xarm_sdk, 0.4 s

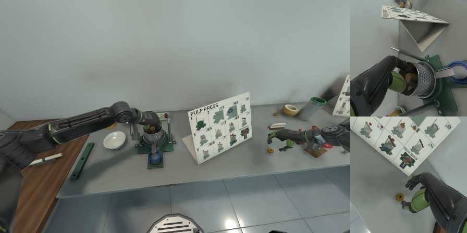R 422 -595 66, 0 0 -100, 90 43 0, 42, tips 15 18 124, 24 75 125, 6 75 126, -10 40 66, -21 39 60. L 527 77 150, 27 10 -96, -37 93 -1, 20, tips 14 -29 124, 24 -64 125, 6 -65 125, -10 -43 56, -22 -42 51. Base. Camera 106 -9 625, 73 -6 -68, -8 -100 0
right.set_servo_cartesian([422.5, -594.6, 65.8, 179.9, -0.1, 115.3])
right.set_gripper_position(370)
right.move_thumb(15.3, 18.3, 124.1)
right.move_index(23.6, 75.1, 125.3)
right.move_middle(6.3, 75.2, 125.6)
right.move_ring(-9.7, 40.4, 66.0)
right.move_little(-21.3, 39.0, 59.7)
left.set_servo_cartesian([527.1, 76.7, 149.6, -179.6, 16.5, -158.4])
left.set_gripper_position(181)
left.move_thumb(14.5, -29.1, 124.4)
left.move_index(23.6, -64.3, 125.3)
left.move_middle(6.0, -64.7, 125.0)
left.move_ring(-10.0, -43.2, 55.7)
left.move_little(-21.9, -42.1, 50.8)
base.move(0.0, 0.0, 0.0)

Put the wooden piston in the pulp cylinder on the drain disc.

right.set_servo_cartesian([422.6, -594.6, 65.7, 179.9, -0.1, 115.3])
right.set_gripper_position(372)
right.move_thumb(15.4, 18.1, 124.1)
right.move_index(23.6, 75.3, 125.3)
right.move_middle(6.2, 75.1, 125.9)
right.move_little(-21.4, 39.3, 59.6)
left.set_servo_cartesian([527.0, 76.8, 148.5, -179.6, 16.5, -158.4])
left.set_gripper_position(172)
left.move_thumb(14.2, -28.0, 124.4)
left.move_index(23.6, -64.9, 125.3)
left.move_middle(6.0, -65.2, 125.1)
left.move_ring(-10.3, -42.6, 56.0)
left.move_little(-21.3, -41.6, 51.2)
base.move(-0.1, 0.0, 0.0)
